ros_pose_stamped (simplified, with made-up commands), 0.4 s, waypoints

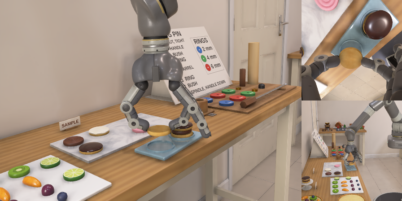R 484 303 57, 0 0 -100, -56 -83 0, 44, tips 0 -37 159, 30 101 173, 0 30 161, -30 102 173. Camera -96 658 292, 84 -48 -24, -51 -86 -6
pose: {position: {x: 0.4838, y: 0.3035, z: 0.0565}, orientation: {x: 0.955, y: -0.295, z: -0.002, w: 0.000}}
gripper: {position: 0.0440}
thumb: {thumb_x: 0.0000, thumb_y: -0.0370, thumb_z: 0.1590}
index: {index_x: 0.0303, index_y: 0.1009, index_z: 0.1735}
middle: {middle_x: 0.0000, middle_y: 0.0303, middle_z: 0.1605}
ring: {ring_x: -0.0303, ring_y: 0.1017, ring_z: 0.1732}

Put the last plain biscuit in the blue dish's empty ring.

pose: {position: {x: 0.4840, y: 0.3018, z: 0.0250}, orientation: {x: 0.955, y: -0.295, z: -0.001, w: 0.000}}
gripper: {position: 0.0292}
thumb: {thumb_x: 0.0000, thumb_y: -0.0333, thumb_z: 0.1574}
index: {index_x: 0.0303, index_y: 0.1005, index_z: 0.1737}
middle: {middle_x: 0.0000, middle_y: 0.0242, middle_z: 0.1585}
ring: {ring_x: -0.0303, ring_y: 0.1013, ring_z: 0.1734}
